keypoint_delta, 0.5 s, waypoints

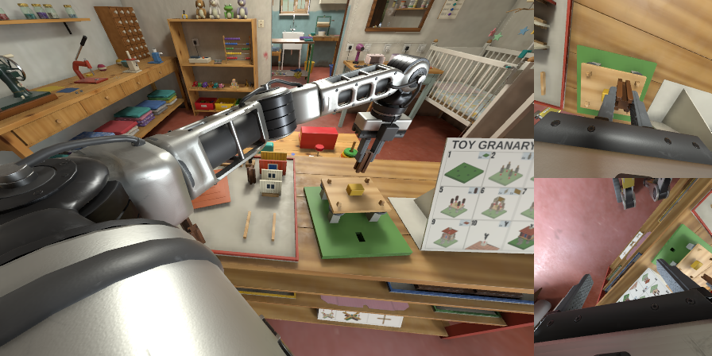R 362 96 -7, 0 100 0, -73 0 69, 110. L 278 300 411, -1 100 0, 100 1 3, 23. Base. Head 43 43. Camera 481, 0 68 73, 100 0 0

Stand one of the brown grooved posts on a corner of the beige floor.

R500500500 L535510494479499502525499503 B500500500
